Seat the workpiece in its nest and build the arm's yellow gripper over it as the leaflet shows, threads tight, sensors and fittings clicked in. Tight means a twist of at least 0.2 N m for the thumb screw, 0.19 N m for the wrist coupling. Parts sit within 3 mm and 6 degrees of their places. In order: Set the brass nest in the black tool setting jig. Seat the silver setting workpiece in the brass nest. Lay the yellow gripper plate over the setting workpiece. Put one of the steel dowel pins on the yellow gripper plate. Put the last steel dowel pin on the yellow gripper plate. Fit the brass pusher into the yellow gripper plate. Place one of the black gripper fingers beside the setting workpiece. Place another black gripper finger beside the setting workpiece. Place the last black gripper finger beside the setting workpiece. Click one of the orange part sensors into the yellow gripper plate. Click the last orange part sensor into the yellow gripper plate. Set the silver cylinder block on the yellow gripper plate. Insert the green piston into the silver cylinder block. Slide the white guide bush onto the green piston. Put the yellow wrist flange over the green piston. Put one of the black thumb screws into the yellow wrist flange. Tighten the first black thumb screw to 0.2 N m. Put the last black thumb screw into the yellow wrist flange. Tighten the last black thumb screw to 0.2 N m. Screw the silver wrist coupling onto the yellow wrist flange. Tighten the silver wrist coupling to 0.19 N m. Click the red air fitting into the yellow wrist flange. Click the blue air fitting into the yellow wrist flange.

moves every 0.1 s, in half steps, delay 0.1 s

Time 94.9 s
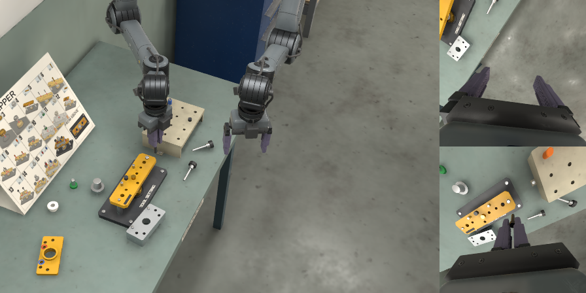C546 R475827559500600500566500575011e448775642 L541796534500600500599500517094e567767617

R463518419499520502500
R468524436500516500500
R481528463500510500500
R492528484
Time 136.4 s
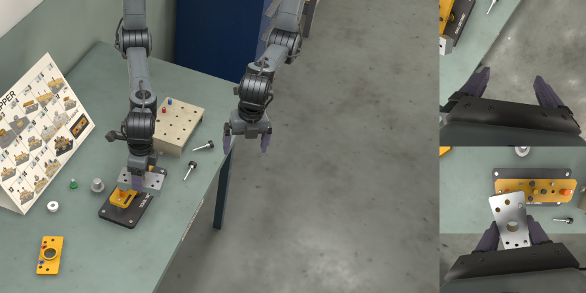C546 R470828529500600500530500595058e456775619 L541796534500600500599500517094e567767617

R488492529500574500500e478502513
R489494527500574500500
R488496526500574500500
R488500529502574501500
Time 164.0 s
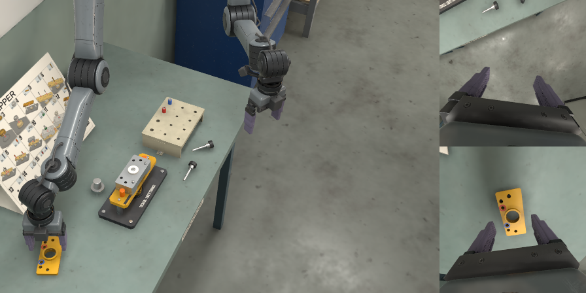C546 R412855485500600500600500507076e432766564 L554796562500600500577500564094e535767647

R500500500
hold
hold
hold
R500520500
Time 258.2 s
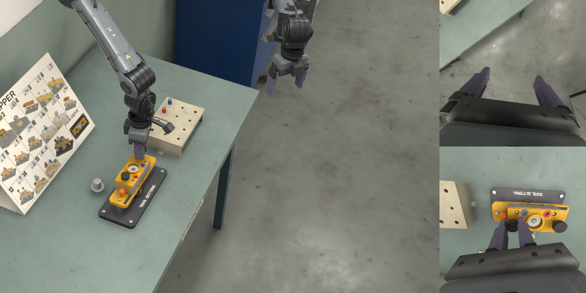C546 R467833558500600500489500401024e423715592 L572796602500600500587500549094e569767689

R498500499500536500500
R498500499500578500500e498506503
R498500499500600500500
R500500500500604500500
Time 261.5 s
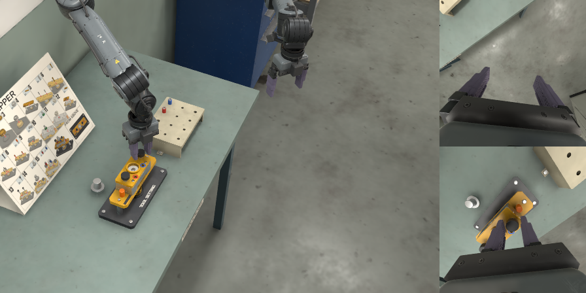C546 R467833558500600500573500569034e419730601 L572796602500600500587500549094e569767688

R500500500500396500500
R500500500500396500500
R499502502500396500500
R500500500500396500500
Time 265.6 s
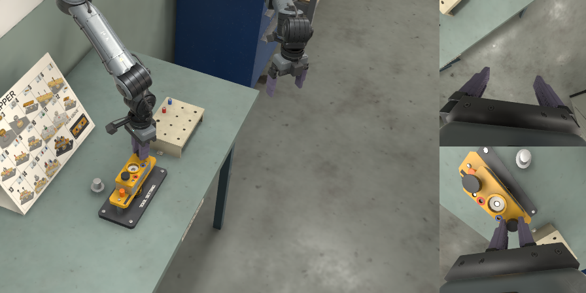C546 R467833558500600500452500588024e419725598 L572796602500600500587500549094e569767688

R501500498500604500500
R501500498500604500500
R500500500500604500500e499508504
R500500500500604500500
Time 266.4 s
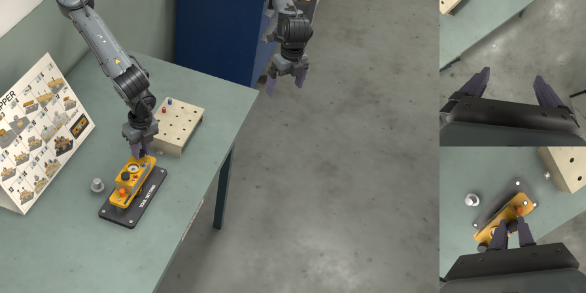C546 R467834558500600500584500554024e419731601 L572796602500600500587500549094e569767688

R500500500500504500500
hold
R501500498500500500515
R501500498500500500510
hold
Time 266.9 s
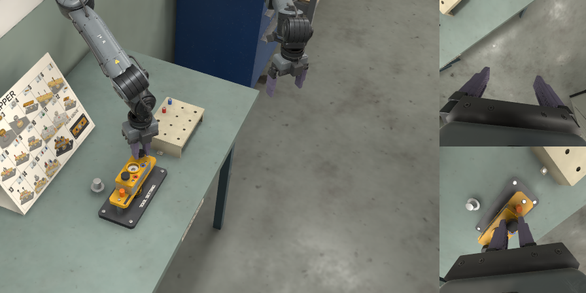C546 R467834558500600500585500552027e419731601 L572796602500600500587500549094e569767688

hold
hold
hold
R499500502500496500500
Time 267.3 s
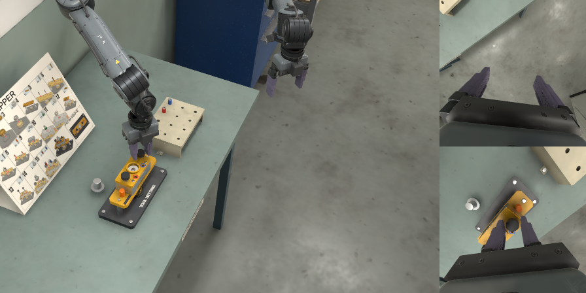C546 R467833557500600500585500552034e419731601 L572796602500600500587500549094e569767688

R499500502500462500500
R500500500500420500500
R501500498500400500500
R500500500500396500500
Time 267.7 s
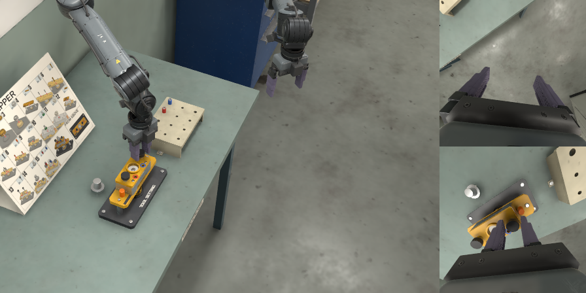C546 R467834558500600500549500587034e419729600 L572796602500600500587500549094e569767688

R500500500500396500500
R500500500500396500500e501478488
R500500500500396500500
R498498499500396500500
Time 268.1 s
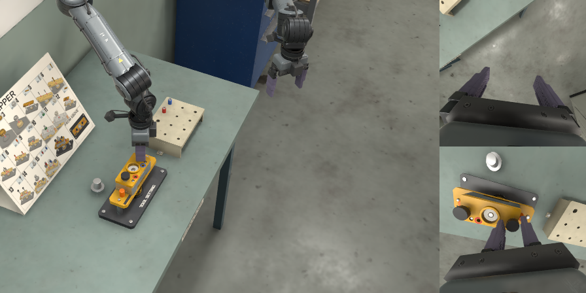C546 R467834558500600500471500596034e420725598 L572796602500600500587500549094e569767688

R500500500500396500500
R500500500500396500500
R500500500500394500500
R500500500500396500500
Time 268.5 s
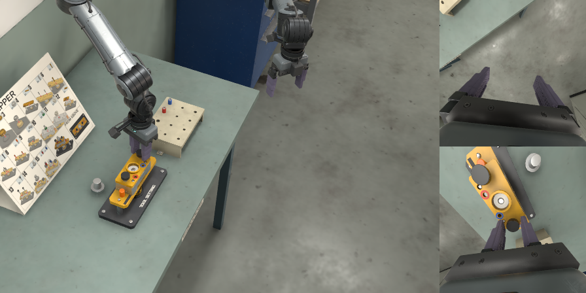C546 R467834558500600500410500545034e420722596 L572796602500600500587500549094e569767688

R500500500500396500500
R500500500500396500500
R500500500500396500500
R500500500500396500500e506478489
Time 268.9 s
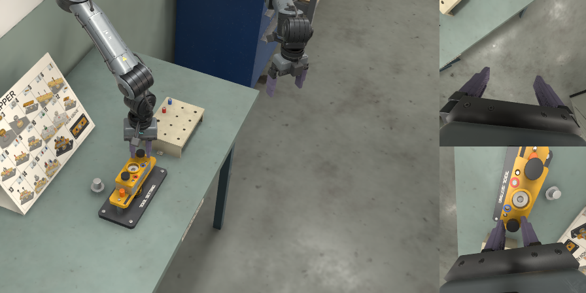C546 R467834558500600500406500466034e421720595 L572796602500600500587500549094e569767688

R500500500500396500500
R498498499500396500500
R500500500500396500500
R500500500500398500500
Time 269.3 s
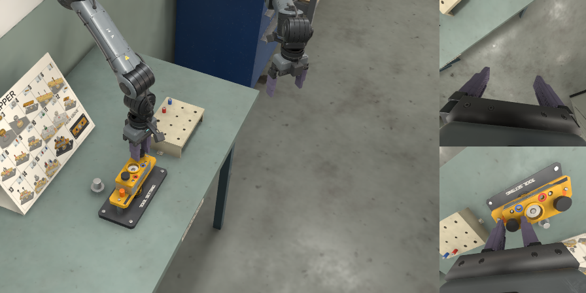C546 R467834557500600500459500409034e423716592 L572796602500600500587500549094e569767688

R502500501500430500500
hold
R500500500500496500500
R500500500500500500466
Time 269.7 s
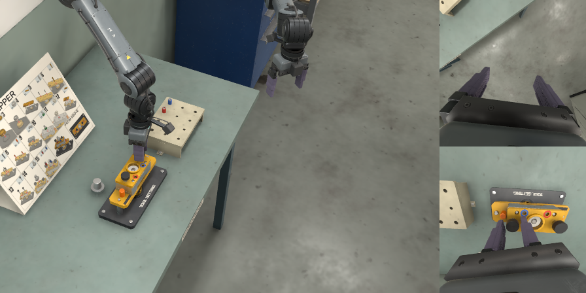C546 R467834558500600499490499401034e423715592 L572796602500600500587500549094e569767688

hold
hold
hold
hold
hold
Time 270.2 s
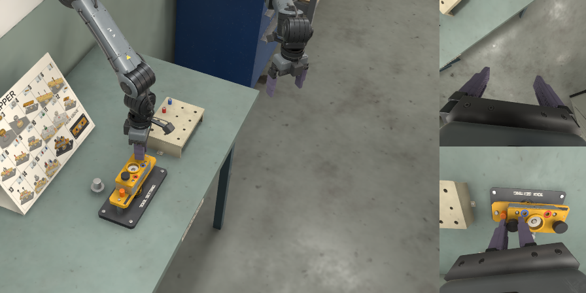C546 R467834558500600500489500401024e423715592 L572796602500600500587500549094e569767688

R498500499500504500500
R498500499500536500500
R498500499500578500500
R498500499500600500500
R500500500500604500500
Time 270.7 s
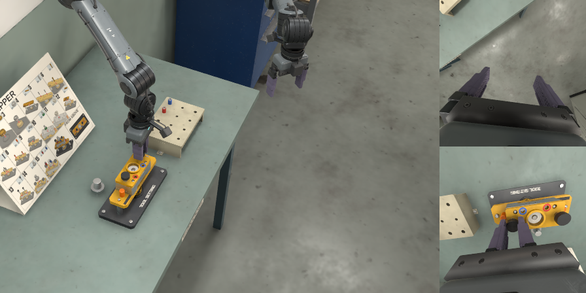C546 R467834558500600500451500413024e422717593 L572796602500600500587500549094e569767688

R500500500500606500500
R500500500500606500500
R500500500500604500500e496508505
R500500500500604500500
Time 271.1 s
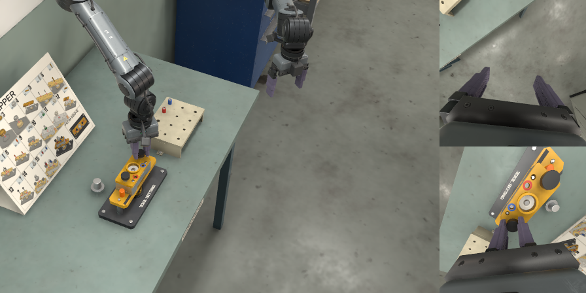C546 R467834558500600500403500475024e421720595 L572796602500600500587500549094e569767688

R500500500500604500500
R500500500500604500500
R500500500500604500500
R500500500500606500500
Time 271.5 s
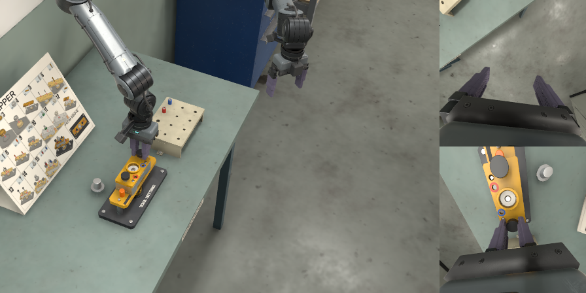C546 R467834558500600500415500553024e420723597 L572796602500600500587500549094e569767688

R500500500500606500500
R500500500500604500500
R501500498500604500500
R501500498500604500500e498508506
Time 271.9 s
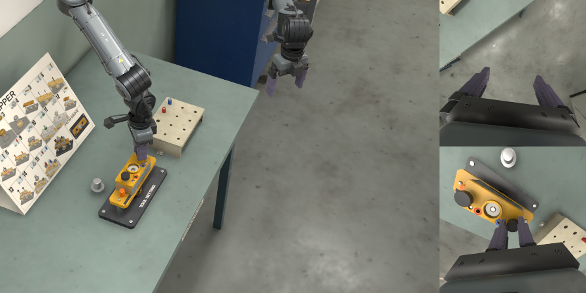C546 R467834558500600500480500598024e419727599 L572796602500600500587500549094e569767688

R501500498500604500500
R501500498500606500500
R501500498500606500500
R501500498500602500500
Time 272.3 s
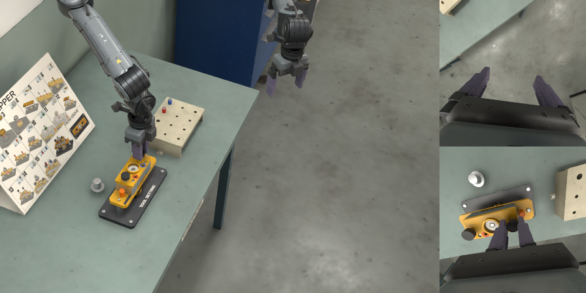C546 R467834558500600500558500582024e419730601 L572796602500600500587500549094e569767688

R501500498500568500500
R501500498500526500500
hold
hold
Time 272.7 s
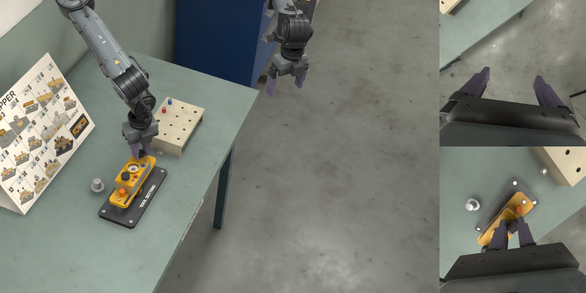C546 R467834558500600500585500552024e419731602 L572796602500600500587500549094e569767688

R501500498498498499514
R501500498498498499510
hold
R501500498500500500500
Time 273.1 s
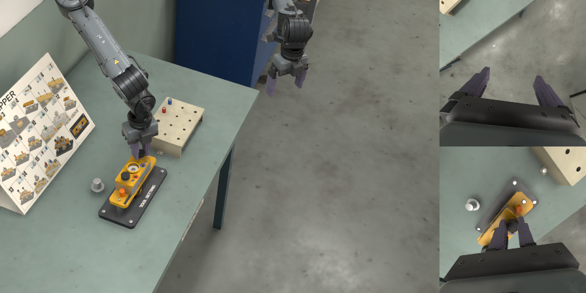C546 R467834558500600500585500552024e418731602 L572796602500600500587500549094e569767688

hold
hold
hold
hold
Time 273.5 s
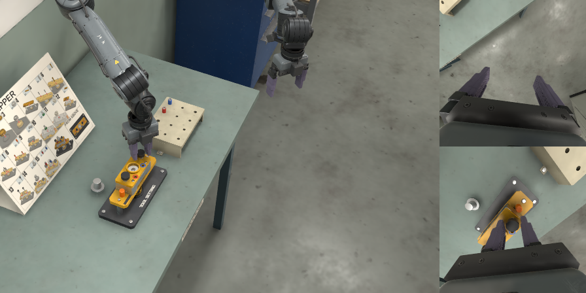C546 R467834558500600500585500552034e419731602 L572796602500600500587500549094e569767688

R500500500500482500500
R500500500500442500500
R500500500500408500500
R500500500500396500500
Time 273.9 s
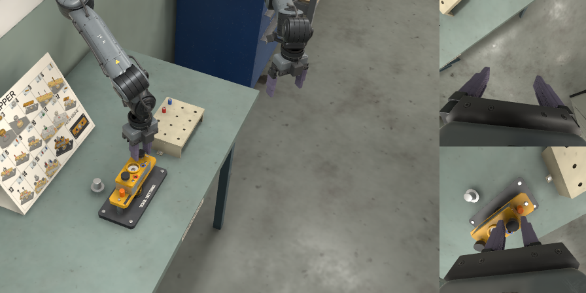C546 R467834558500600500558500582034e419730601 L572796602500600500587500549094e569767688

R500500500500396500500e504480488
R500500500500396500500
R500498500500396500500
R500500500500396500500
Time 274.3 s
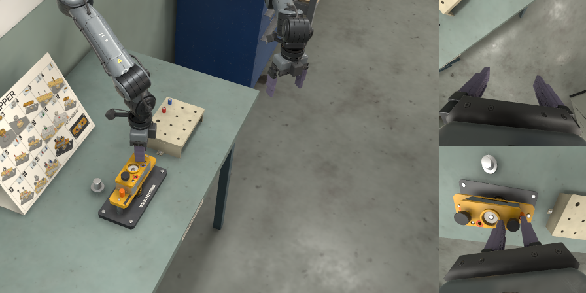C546 R467834558500600500481500598034e420726598 L572796602500600500587500549094e569767689

R500500500500394500500
R500500500500396500500
R500500500500396500500
R500500500500396500500
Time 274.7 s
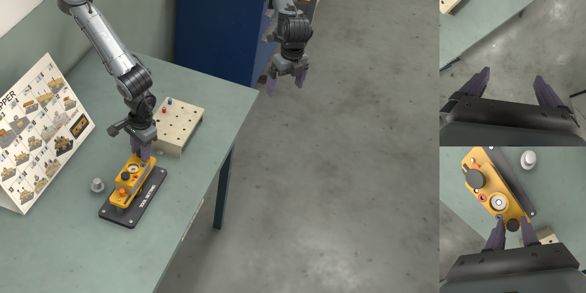C546 R467834558500600500416500554034e420723597 L572796602500600500587500549094e569767689

R498500499500396500500e503480490
R498500499500394500500
R500498500500394500500
R502500501500396500500
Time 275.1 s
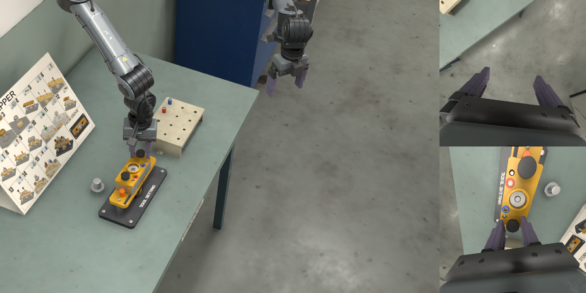C546 R467834558499600500403499475034e421720594 L572796602500600500587500549094e569767688

R500500500501396498500
R500500500501396498500
R500500500500396500500
R500500500498396499500
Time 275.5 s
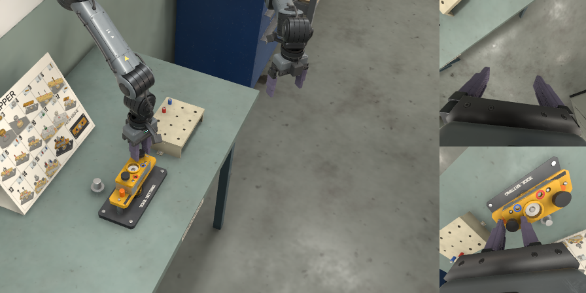C546 R467834558500600500451500413034e423717593 L572796602500600500587500549094e569767688

R500500500498412499500
R499500502500454500500
hold
R500500500
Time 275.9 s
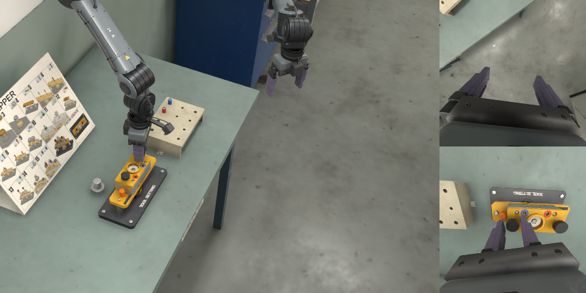C546 R467834558500600500489500401034e423715592 L572796602500600500587500549094e569767688

R500500500500500500466
hold
R500500500
hold
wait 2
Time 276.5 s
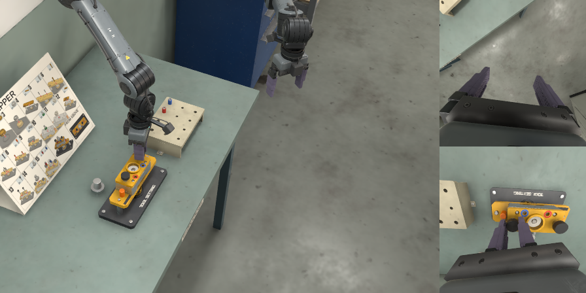C546 R467834558500600500489500401024e423715592 L572796602500600500587500549094e569767688

R500500500500516500500e501496498
R500500500500558500500
R500500500500592500500
R500500500500604500500
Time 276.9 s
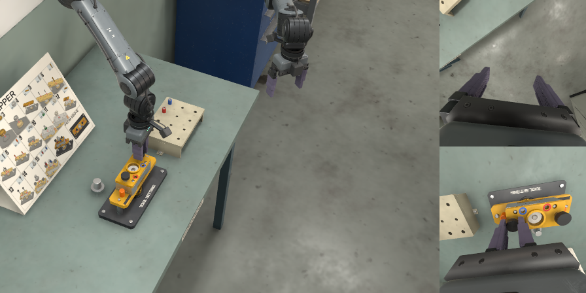C546 R467834558500600500451500413024e422716593 L572796602500600500587500549094e569767688

R500500500500604500500
R500500500500604500500
R500500500500604500500
R500500500500606500500
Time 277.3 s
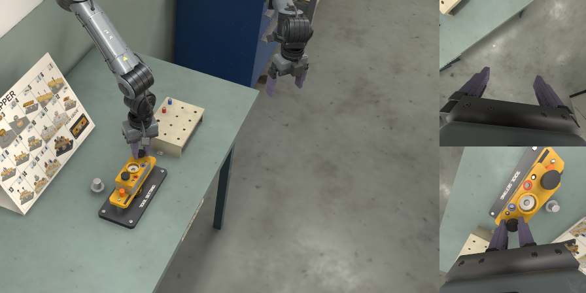C546 R467834558500600499406500465024e421719594 L572796602500600500587500549094e569767688

R500500500500606500500
R500500500500604500500e499508504
R500500500500604500500
R500500500500604500500
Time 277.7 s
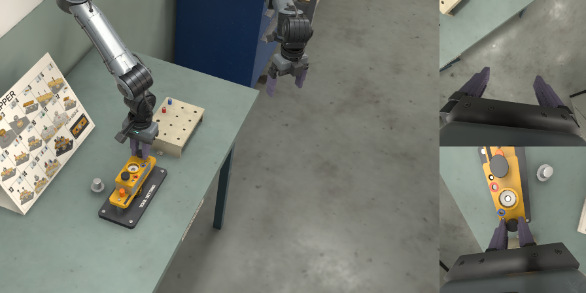C546 R467834558500600500415500553024e420723596 L572796602500600500587500549094e569767688

R500500500500604500500
R500500500500606500500
R500500500500606500500
R501500498500604500500
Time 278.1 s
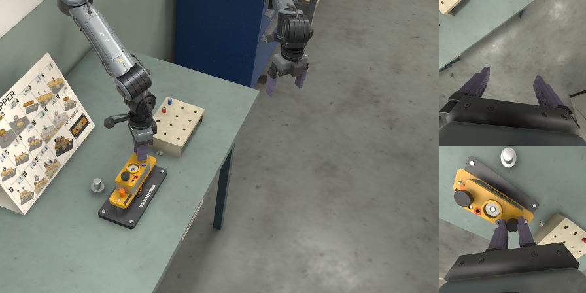C546 R467834558500600500480500598024e420726599 L572796602500600500587500549094e569767689

R501500498500604500500
R501500498500604500500
R501500498500604500500e498508506
R501500498498606499500
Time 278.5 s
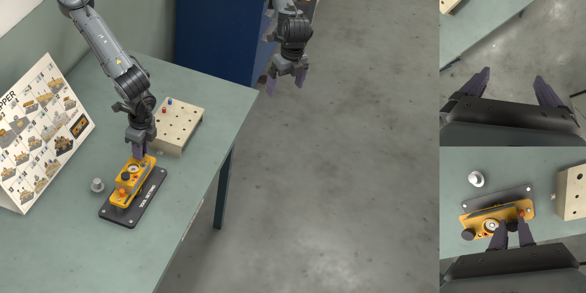C546 R467834558499600500557500582024e419729600 L572796602500600500587500549094e569767689

R501500498498588499500
R501500498500546500500
hold
hold
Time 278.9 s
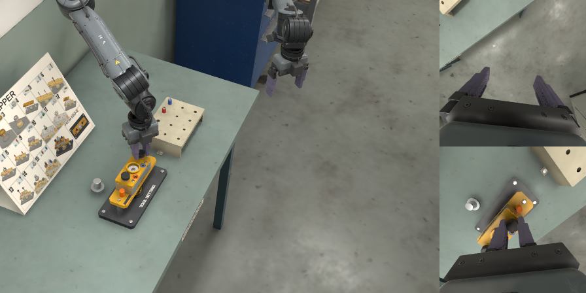C546 R467834558500600500585500552024e419731601 L572796602500600500587500549094e569767688

R500500500498500499514
R500500500498500499510
hold
R501500498
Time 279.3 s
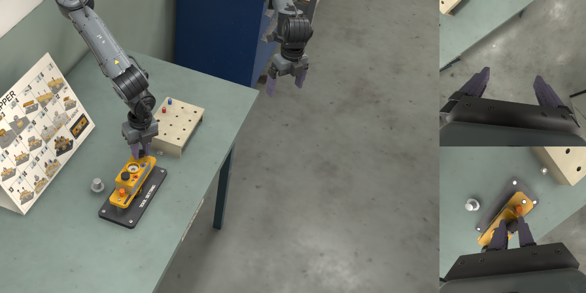C546 R467834558500600500585500552038e419731602 L572796602500600500587500549094e569767688

R500500500500496500500
R500500500500462500500
R500500500500420500500
R498500499500400500500
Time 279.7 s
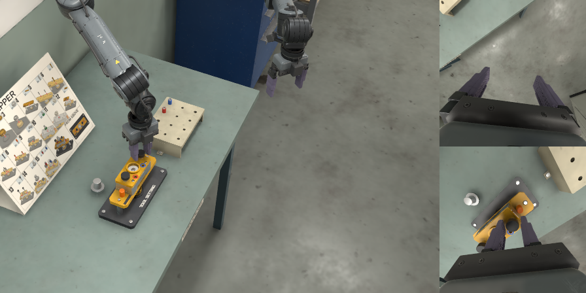C546 R467834558500600500565500576034e419730601 L572796602500600500587500549094e569767688

R500500500500396500500
R500500500500394500500
R500500500500396500500
R500500500500396500500e504480488
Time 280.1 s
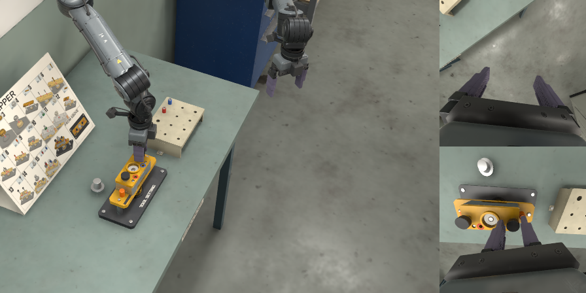C546 R467834557500600500490500600034e419727599 L572796602500600500587500549094e569767688

R500500500500394500500
R500498500500396500500
R499500502500396500500
R500500500500396500500
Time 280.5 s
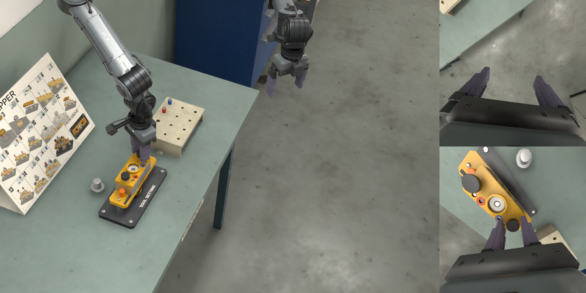C546 R467834558500600500421500561034e420723597 L572796602500600500587500549094e569767689

R500500500500396500500
R500500500500396500500
R500500500500396500500
R500500500500394500500
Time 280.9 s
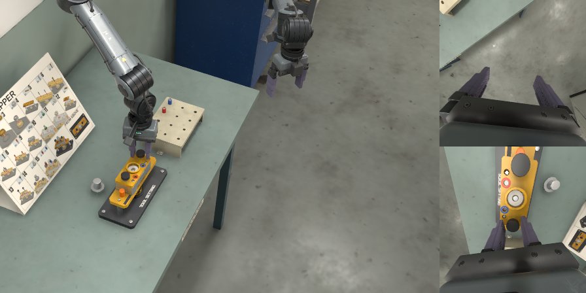C546 R467834558499600500401500485034e421721595 L572796602500600500587500549094e569767689

R500500500498394499500e503480490
R500500500500396500500
R498498499500396500500
R501500498501396498500
